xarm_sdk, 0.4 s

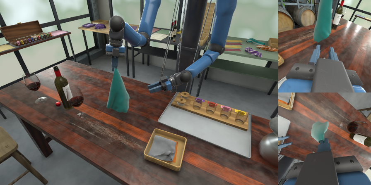R 606 -138 336, 23 0 -97, 71 -68 17, 2. L 457 5 174, 67 -68 -31, -71 -70 1, 31. Base. Camera 1130 426 724, -64 -49 -59, -60 80 -1
right.set_servo_cartesian([606.4, -137.7, 335.8, 170.3, -8.9, 47.7])
right.set_gripper_position(17)
left.set_servo_cartesian([457.4, 5.2, 174.4, 179.0, -72.0, -44.3])
left.set_gripper_position(284)
base.move(0.0, 0.0, 0.0)

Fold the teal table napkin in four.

right.set_servo_cartesian([606.7, -135.8, 336.0, 172.7, -11.0, 33.4])
right.set_gripper_position(39)
base.move(0.0, -0.1, 0.0)
